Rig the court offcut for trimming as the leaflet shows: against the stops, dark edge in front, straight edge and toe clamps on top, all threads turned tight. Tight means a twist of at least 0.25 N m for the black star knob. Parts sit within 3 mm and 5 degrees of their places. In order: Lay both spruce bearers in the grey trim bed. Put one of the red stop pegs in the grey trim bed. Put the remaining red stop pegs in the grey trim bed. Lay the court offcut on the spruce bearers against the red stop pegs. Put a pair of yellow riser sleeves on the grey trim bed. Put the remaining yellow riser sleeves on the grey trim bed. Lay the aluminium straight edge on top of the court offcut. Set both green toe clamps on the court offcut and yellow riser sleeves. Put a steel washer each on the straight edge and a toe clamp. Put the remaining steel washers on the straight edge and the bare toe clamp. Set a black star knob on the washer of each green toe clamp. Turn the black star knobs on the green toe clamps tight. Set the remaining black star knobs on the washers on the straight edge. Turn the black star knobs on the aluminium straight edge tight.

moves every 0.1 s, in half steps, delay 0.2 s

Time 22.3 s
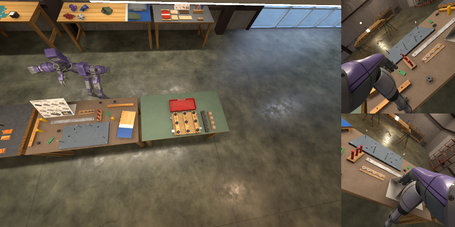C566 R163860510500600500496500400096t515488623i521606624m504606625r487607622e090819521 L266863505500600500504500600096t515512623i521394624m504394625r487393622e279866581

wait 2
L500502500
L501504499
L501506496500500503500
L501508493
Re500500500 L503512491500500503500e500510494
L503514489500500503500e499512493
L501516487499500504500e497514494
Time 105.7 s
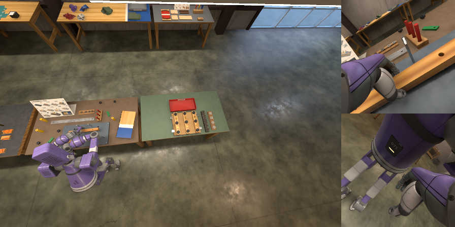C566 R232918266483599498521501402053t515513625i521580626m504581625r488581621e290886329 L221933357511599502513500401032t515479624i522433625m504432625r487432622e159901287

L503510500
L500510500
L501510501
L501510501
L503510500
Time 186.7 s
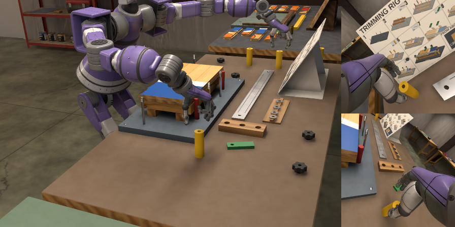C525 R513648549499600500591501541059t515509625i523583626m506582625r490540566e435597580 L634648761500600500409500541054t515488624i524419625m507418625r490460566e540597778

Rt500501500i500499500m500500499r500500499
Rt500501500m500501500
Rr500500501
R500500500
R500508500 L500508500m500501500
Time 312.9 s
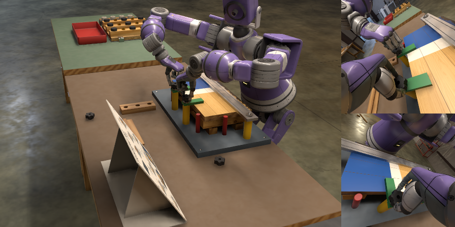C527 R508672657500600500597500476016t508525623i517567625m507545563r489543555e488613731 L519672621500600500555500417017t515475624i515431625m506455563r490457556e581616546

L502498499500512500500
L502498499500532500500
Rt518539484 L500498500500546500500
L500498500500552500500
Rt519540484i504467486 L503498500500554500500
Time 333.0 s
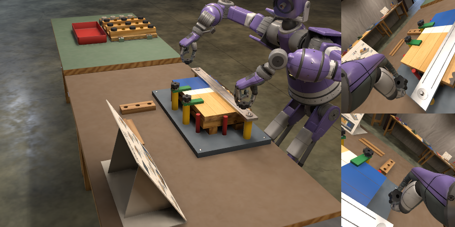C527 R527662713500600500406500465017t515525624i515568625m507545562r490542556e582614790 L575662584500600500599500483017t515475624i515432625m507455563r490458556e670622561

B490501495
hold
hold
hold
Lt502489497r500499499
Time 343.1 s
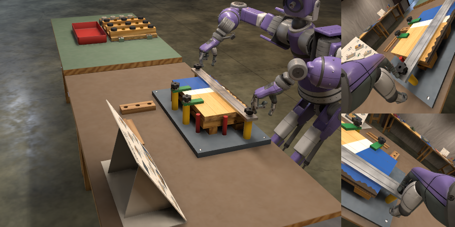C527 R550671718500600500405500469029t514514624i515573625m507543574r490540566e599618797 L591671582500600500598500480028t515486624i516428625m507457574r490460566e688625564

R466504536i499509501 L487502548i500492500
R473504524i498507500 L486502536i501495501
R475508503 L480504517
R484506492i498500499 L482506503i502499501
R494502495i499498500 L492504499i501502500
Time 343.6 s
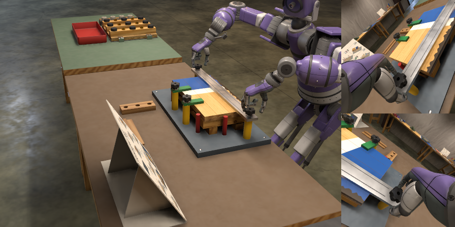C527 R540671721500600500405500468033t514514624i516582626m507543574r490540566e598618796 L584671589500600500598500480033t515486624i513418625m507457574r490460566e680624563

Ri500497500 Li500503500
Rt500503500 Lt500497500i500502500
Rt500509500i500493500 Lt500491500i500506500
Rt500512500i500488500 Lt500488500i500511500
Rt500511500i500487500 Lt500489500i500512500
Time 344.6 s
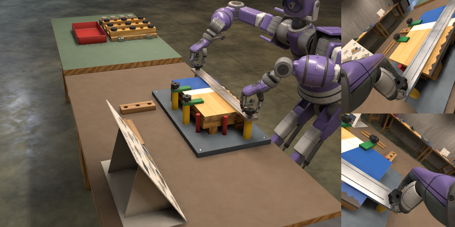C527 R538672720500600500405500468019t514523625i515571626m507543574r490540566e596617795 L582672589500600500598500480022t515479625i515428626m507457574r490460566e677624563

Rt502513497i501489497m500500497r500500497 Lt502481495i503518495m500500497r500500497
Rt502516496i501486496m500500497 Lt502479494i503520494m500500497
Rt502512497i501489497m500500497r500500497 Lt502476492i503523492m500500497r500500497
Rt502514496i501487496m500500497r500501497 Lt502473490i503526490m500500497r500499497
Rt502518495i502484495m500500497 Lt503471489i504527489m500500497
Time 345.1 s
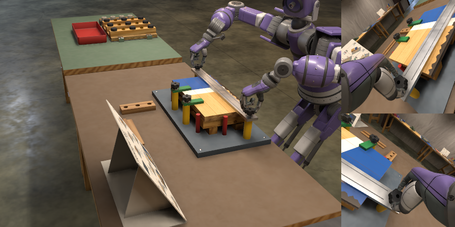C527 R538672720500600500405500468016t515525624i516568625m507544569r490540561e596617795 L582672589500600500598500480015t516474624i516432625m507456569r490460561e677624563

Rt502512497i501489497m500500497r500501497 Lt503470488i504529488m500500497r500499498
Rt502516496i501486496m500500497r500501498 Lr500499498
Rt502512497i501489497m500501498 L500498503t507467487i500533486m500499498
R497498500t502514496i502487496r500501499
Rt502518495i502484495m500501499r500501499 Lt507466487r500499499
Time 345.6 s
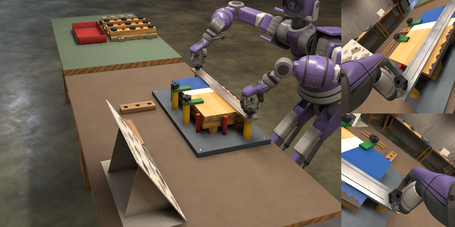C527 R538672720500600500405500468016t515525624i516568625m507544564r490542557e596617795 L582672589500600500598500480014t513473623i517433625m507456564r490458557e677624563

Rt502517495i502486496m500501499
R500498500t502519495i502485496
R500498500500512500500t502524492i503480493 L500498500500512500500
R500498500500532500500t502527491i503476491 L500498500500532500500
R499498498501546502500t502519494i502483494 L500498500500548500500
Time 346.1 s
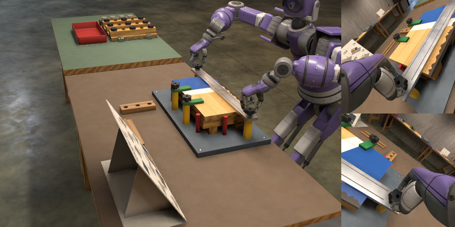C527 R538672720500600500405500468016t516525624i516567625m507545562r490543556e596617795 L582672589500600500598500480014t515474624i516433625m507455563r490457556e677624563

R498498501501552502500t501512497i501490497r500501499e468478469 L500498500500552500500
R498498501500554500500t502514496i502489497r500501500 L498498501501552502500
R498498501500554500500t502518495i502485496 L501498502500554500500
R498498501500554500500t503522493i503481494 L501498502500556500500
R498498501500554500500t503526492i503478493 L501498502500556500500e462498502
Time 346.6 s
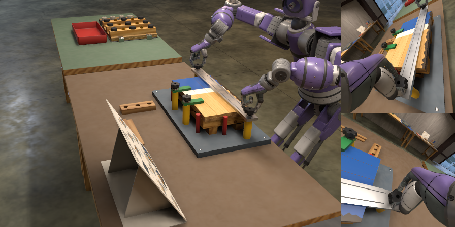C527 R538672720500600500400500506017t515525624i516567624m507545562r490544555e590614789 L582672589500600500583500445014t517473624i515433625m507455563r490457556e674625563

R500498500500556500500t504529490i504475491 L501498502500554500500
R500498500501556502500t505532488i504472489 L501498502500554500500
R500498500501554502500 L501498502500554500500t503467487i506532486
R498498501500552500500e473488455 L501498502500554500500e450496508
R498498501500554500500 L501498502499554498500
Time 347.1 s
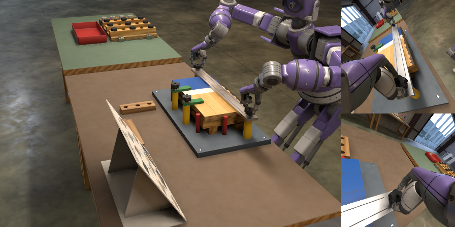C527 R538672720500600500415500553015t513525623i518566625m507545562r490544556e581610778 L582672589500600500547501412014t517473624i515433625m507455563r490457556e664625564

R498498501500556500500 L501498502499554498500
R498498501500544500500 L501498502500542500500
R498498501500522500500t508532487i503473488 L501498502500522500500
hold
hold
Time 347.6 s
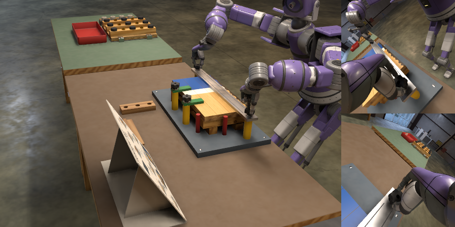C527 R538672720499600500447500585015t512525623i517566625m507545562r490544556e575609768 L582672589500600501503501400014t517473624i515433625m507455563r490457556e651625566

Lt503468487i506531487
L503498500500510500500
Rt509531488 L503498500500530500500
L501498502499546498500
L501498502497550500500e460494516
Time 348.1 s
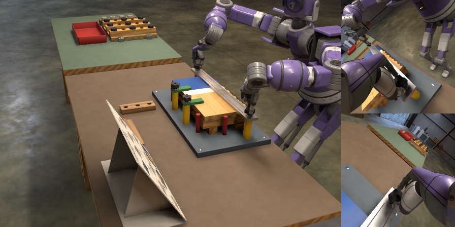C527 R539672720499600500449499586015t513526623i517566625m507545562r490544556e574609768 L582672589500600501498501400014t516473624i515433625m507455563r490457556e650625566

L503498500498550501500
L503498500500552500500
L502498499499552498500
L502498499499550498500
Rt509532487 L503498500497550500500e473484517
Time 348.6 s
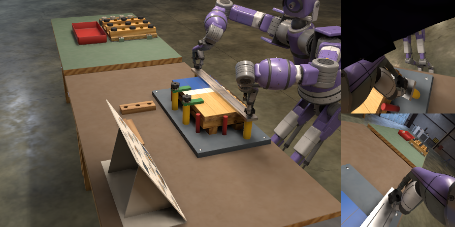C527 R539672720499600500449499586015t514526623i517566625m507545562r490544556e574609768 L582672589500600501455501411014t516474624i515433625m507455563r490457556e640625571

L503498500497552500500t502468488e473474517
L502498499497552500500e475466517
L503498498499552498500e475468517
L502498499499540498500e483472514
hold
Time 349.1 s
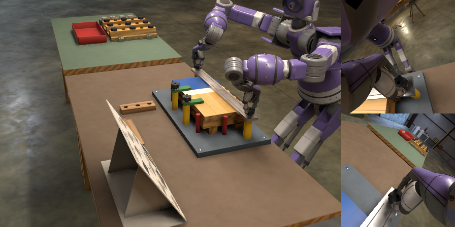C527 R539672720499600500449499586015t515526623i517566625m507545562r490544556e574609768 L582672589500600501420500440015t516474624i515433625m507455563r490457556e631621575

hold
Lt501469488i505530488
hold
R500500500
L504498495
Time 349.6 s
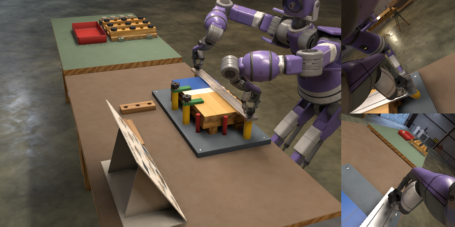C527 R539672720499600500449499586015t515526623i517566625m507545562r490544556e574609768 L582672590500600501410500455015t516474624i516433625m507455563r490457556e629618577

hold
Lt506469488
Rt505520494i501483494 Lt504480495i498520493
Rt501503499i500497499 Lt501497499i499503499
Rt500499500i500501500 Lt500501500i500499500
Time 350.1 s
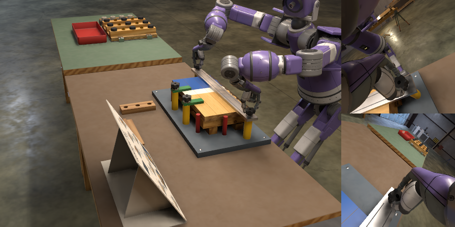C527 R539672720499600500449499586015t516526623i517566625m507545562r490544556e574609768 L582672590500600501411501455014t513474624i522434625m507455563r490457556e629618577

Rt500499500i501501500 Lt501501500i501498500
Rt500499500i501501500 Lt501501500i501498500
Rt500498500i500502500 L502500496498500501500t501501500i501498500
Rt500492500i500508500m500499503r500499503 L500500497t502508499i499492500m500501503r500501503
Rt500486500i499516500m500498507r500499505 Lt504514500i497484500m500501507r500501505
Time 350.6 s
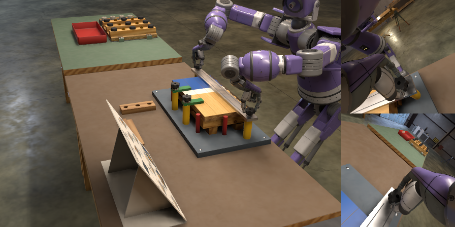C527 R539672720499600500449500586019t516523624i517569625m507545562r490544556e574609768 L582672590501600501410501456019t511477624i521431626m507455563r490457556e629618577

Rt500489500i499512500m500499508r500499505 Lt505514500i496488500m500502507r500501506
Rt500495500i499505500m500499507r500499505 Lt502506501i496495500m499500506r500501506
Rm500500505r500499504 Lt500499500i496501499m499500505r500501505
Rr500498504 Lr500501504
R500500500500488500500t499501501m500500502r500498503 L500500500500488500500i499500500e502492499
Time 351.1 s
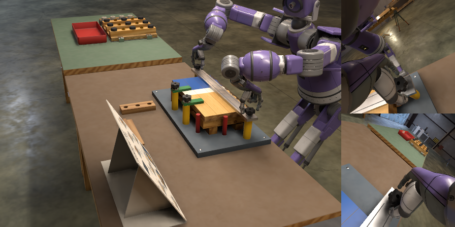C527 R539672720499600500449500586038t516511624i516583625m507543570r490542561e574609768 L582672589500600500410500456039t516491624i518417626m507457570r490459562e629618577

R497498500500456500500 L500500500500456500500e518490490
R497496500500428500500i499500500 L500500500500428500500
R498498501500418500500 L500500500500418500500e543498475
R500500500500418500500 L500500500500418500500
R500500500500418500500 L500500500500418500500
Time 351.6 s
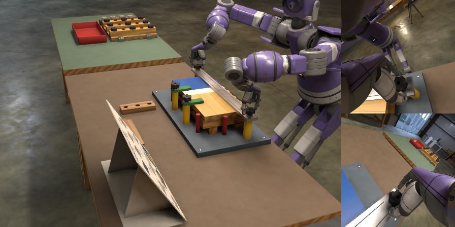C527 R538672720500600500426500568036t515512625i516582625m507543574r490540566e578610774 L582672589500600500427500432036t515488624i516418626m506457574r490460566e633617575

R500500500500418500500 L500500500500418500500
R500500500500416500500e558524562 L500498500501416502500
R502500499500416500500 L500498500501418502500
R502500499500416500500 L500500500501416502500
R500500500499418498500 L500500500500418500500
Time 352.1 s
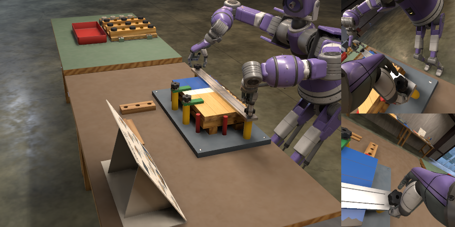C527 R538672720500600500400500500036t515512625i515582625m507543574r490540566e591615790 L582672589500600500492500400036t515488624i516418626m506457574r490460566e648618567

R498500501499416498500e522512514 L499500498500416500500e575500489
R498500501500416500500 L500500500501416502500
R498500501498418501500 L500500500501416502500
R500502500498430501500t500503500i500495501 L500502500503430500500t500496501i499504500
R500498500498458501500t500509500i500490501 L498498501501460502500t500490501i499510500
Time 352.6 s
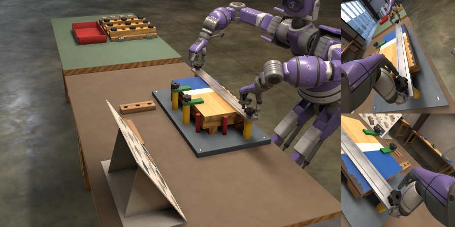C527 R538672719500600500428500431036t515512625i515582625m507543574r490540566e599619797 L582672589500600499564500423036t515488624i516418626m506457574r490460566e668619563

Rt500511500i500488500 Lt500489500i500512500
R500500500t500511500i500487500 Lt500489500i500513500
Rt500511500i500493500 Lt500499500i500507500
Rt500499500 Lt501488497i501512497m500500499r500500499
Rt501510497i502488496m500500499 Lt502480495i503520494m501500497r500500497
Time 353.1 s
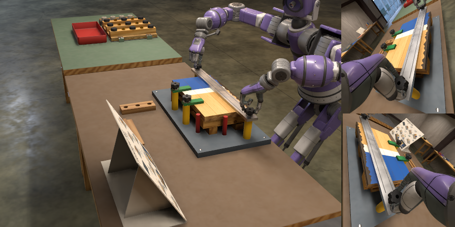C527 R538672720500600499454499411020t515521625i515570626m507543574r490540566e598620797 L582672589499600500585501447022t515480625i515428626m506457574r490460566e674620563

Rt502524492i504475491m500500497r500500497 Lt502482496i502517495
Rt503536486i506465484 Lt503480495i503520494m500500497r500500497
Rt502530490i505472489m500500497r500500497 Lt503476493i503523492m500500497r500500497
Rt501521494i503479493m500500497r500500497 Lt504473491i503526490m500500497
Rt502524493i501476491m500500497 Lt506471490i504529489m500500497r500500497
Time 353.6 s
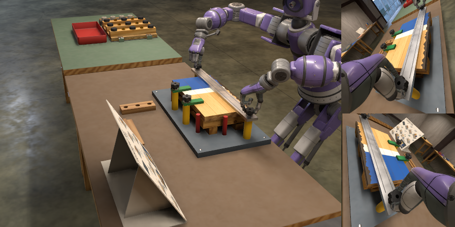C527 R538672720500600499454499411016t516524624i516567625m507543571r490540563e597620796 L582672589499600500585501447019t513477624i516430625m506457570r490459562e674620563

Rt505524493m500500497r500500497 Lt507469489i505532487m500500497r500499497
Rt506524492m500500497r500501497 Lm500500497
Rt506528491i504473490m500500497 Lt506467488i503532486m500500497r500499498
Rt506531489i505470488m500500497r500501498 Lm500499498r500499498
Rt506534486i506467485r500501498
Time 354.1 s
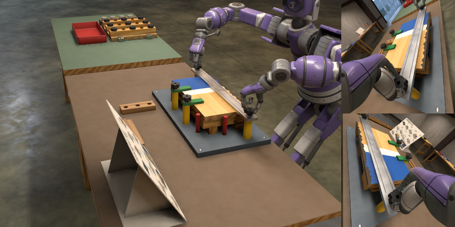C527 R538672719500600499454499411016t514524624i515567625m507543567r490541559e597620796 L582672589500600500585500447014t514475623i516434624m507457565r490459558e674620563

Rm500501498 L500498497500498500500
Rt504529490i504472489r500501499 Lt505467487m500499499r500499499
Rt504527491i504473489r500501499
Rt505531489i506470487m500501499
Rt505534487i506467485
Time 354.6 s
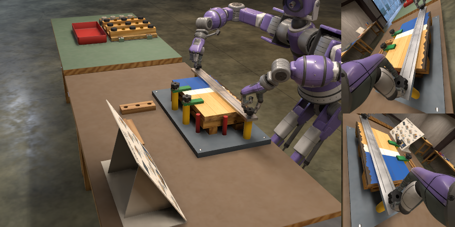C527 R538672719500600499454499411016t515524624i515567625m507544563r490542556e597620796 L582672589500600500585500447015t515474624i515433624m507455563r490457556e674620563

L500500497500500500500
R500498500500516500500 L500500497500516500500
R502500499500536500500t503529490i504472488r500501500 L500498497500536500500
R502500499500548500500t503520494i502479493m500500499r500501499e508504504 L502500499500548500500e470492502
R502498499500552500500t505518495i500482494 L501500502500552500500
R502498499500552500500t507522494i499478492 L501498502500552500500t499468487i506533486
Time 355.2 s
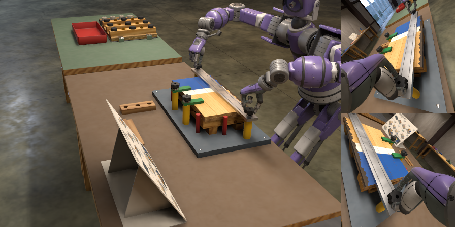C527 R538672720500600499440499420016t513524624i520566625m507545562r490543556e598620797 L582672589500600500575500434014t519473624i515433625m507455563r490457556e672620563

R500500500500552500500t507517496i500484495e494486495 L503498500502552499500e476500500
R501498502500552500500t507519495i501483494m500500501r500500501 L503500500502552499500
R501498502500552500500t508524493i502479493 L503500500499552498500
R501498502500552500500t508527492i503475491 L503498500499554498500t498470488e450492508
R500498500500552500500t509531490i504472489e475484478 L504500502499554498500
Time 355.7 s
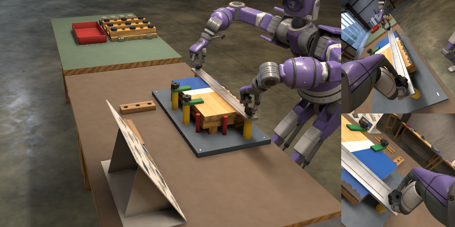C527 R538672720500600500411500455018t513523624i516566625m507545562r490544555e598618797 L582672589500600501538501408014t519473624i515432625m507455563r490457556e662619564

R501498502500554500500t509534488i504469487 L504500502499554498500
R501498502500552500500t511536487i504468486 L506500501499552498500t496467487i507536484
R501498502500538500500t512536486 L507500500499538498500
R501498502t514538485i503467485 L507500500t493467487i507537484
hold
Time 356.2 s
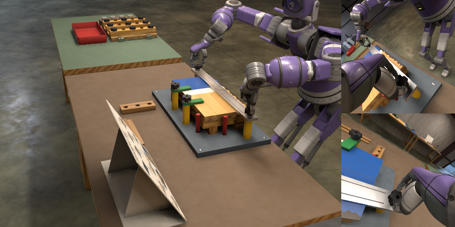C527 R538672719500600500400500498017t509524624i518565625m507545563r490544556e592615791 L581672589500600501494501400013t523472624i515433625m507455563r490457556e650618567

Rt517539485 Lt490468487
R503498500500500500500 L503498500500500500500t490470488i507536485
hold
Rt518539484i505466484 Lt489469487i507536484
L503500500
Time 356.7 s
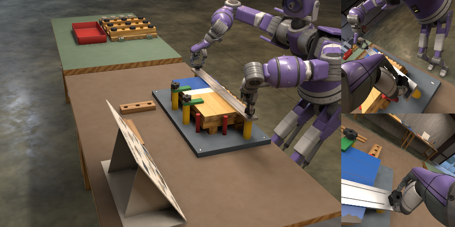C527 R538672719499600500400499500016t509524624i517566625m507545563r490544556e590615790 L581672589499600501493501400013t523472624i515433625m507455563r490457556e648618567

R500500500500500500500 L500500500500500500500t488469487
hold
Rt519540484i507466486
Lt487469487i507536483
hold
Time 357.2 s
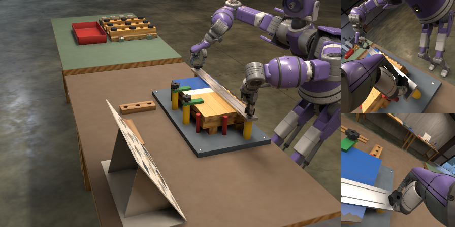C527 R538672719499600500400499499017t510524624i515566625m507545563r490544556e591615790 L581672589499600501494501400013t522472624i515433626m507455563r490457556e648618567

Rt511523494i503480494 Lt492482495i504522493
Rt500502499i500498499 Lt499498500i500502500
Rt499499500i500501500 Lt500501500i500499500
Rt500499500i500501500 Lt499501500i500498500
R501500502t501499500i500502500 Lt498502500i500498500
Rt501498500i499502500 Lt498503500i500498500
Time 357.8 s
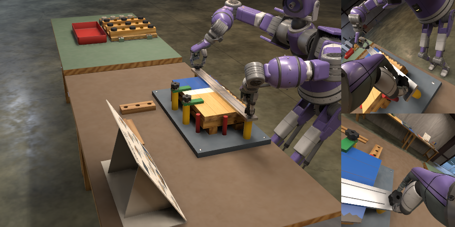C527 R538672719499600500400499499019t509522624i515567626m507545563r490544556e591615790 L581672589499600501494501400016t524474624i514431626m507455563r490457556e648618567

Rt503493500i499508500m500499504r500498503 Lt495508500i501493500m500501504r500501503
Rt504491500i499514499m500499506r500499505 Lt492514499i501488499m500501506r500503506
Rt504494500i500514499m500500506r500499505 Lt490513499i501490499m500500506r500502507
Rt503498500i501505499m499500506r500499506 Lt495505500i500497500m500500506r500502506
Ri501499500m499500505 Lm500500505r500500504
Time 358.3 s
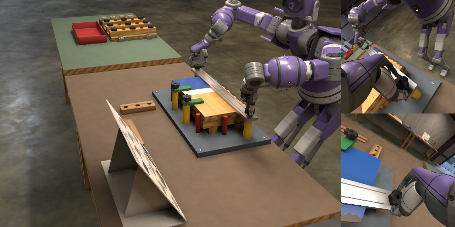C527 R538672719499600500400499500032t513514624i514579625m507544567r490542559e591615790 L581672589499600501493501400031t518484624i515421625m507456567r490459560e648618567

Rt501501500i500496500m500499504r500498504 Lt501497501m500501504r500500503
hold
Rm500500502
Rr500500501 Lm500500501
hold
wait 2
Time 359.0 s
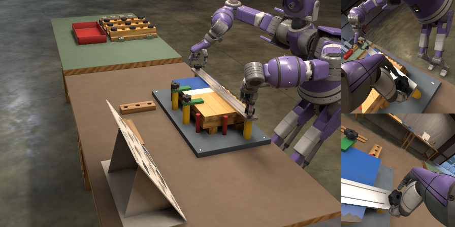C527 R538672719499600500400499500032t515514624i515579625m506544574r490540566e591615790 L581672589499600501493501400032t515486625i515420626m507457574r490460566e648618567

hold
L501500502499504498500
L501500502499506498500
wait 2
R501476502500504500500 L504478499
R502450503t500498500i500502500 L510454500t500502500i500499500
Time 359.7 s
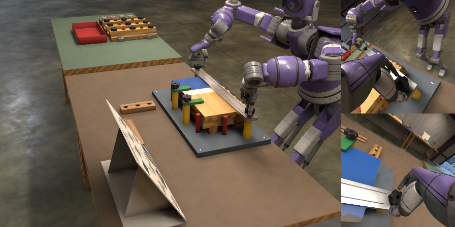C527 R538672719499600500400499500032t515514624i515579625m506544575r490540566e591615790 L581672589500600501490501401032t515486625i515420626m507457574r490460566e647618568

R520428508 L526430506
R542418515t500497500i500503500 L544418513t500503500i500498500
R561412521t500497500i500503500 L563414520t500503500i500497500e556470490
R569422522e528504519 L569422522
R557440519t500498500i500502500e520508515 L557440519t500502500i500497500
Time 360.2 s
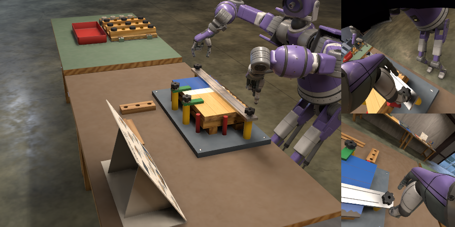C527 R544656722499600500400499502036t515512624i515582625m506544575r490540566e594612793 L588656591500600500490500400035t515488625i515419626m507457574r490460566e653615566

R539460514 L538460512
R517480507500500497500 L516482506
Lt500501500
R500500500 L500500500
hold
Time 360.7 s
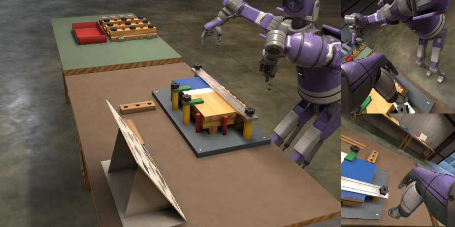C527 R555644725500600500400500502039t515510624i515584625m506544575r490540566e599613797 L599645595500600500490500400039t515490625i515416626m507457574r490460566e663611565

hold
hold
hold
hold
hold
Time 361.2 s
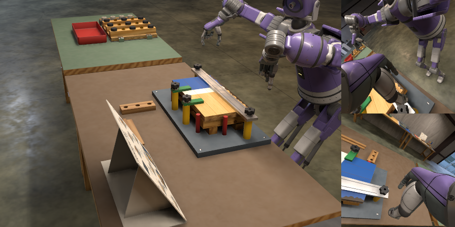C527 R555644725500600500400500502039t515510624i515584625m506544575r490540566e599613797 L599645595500600501490501400039t515491625i515416626m507457574r490460566e663611565

hold
hold
hold
hold
hold
